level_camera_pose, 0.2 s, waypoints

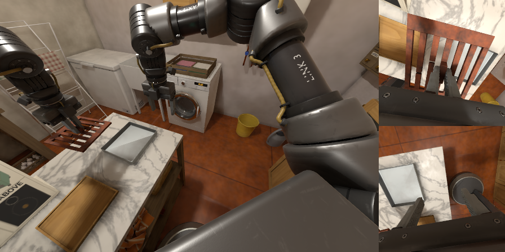R -110 334 420, 0 100 0, 95 0 -31, 80. L -437 363 337, 0 100 0, 24 0 97, 12. Base. Head -22 46. Camera 632, 0 72 70, 100 0 0
R472583355500600500595500469080 L391591334500600500524500597012 B500500500 E500500

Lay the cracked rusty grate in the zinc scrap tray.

R479576351500600500595500469080 L396600341500600499527501596000 E501500
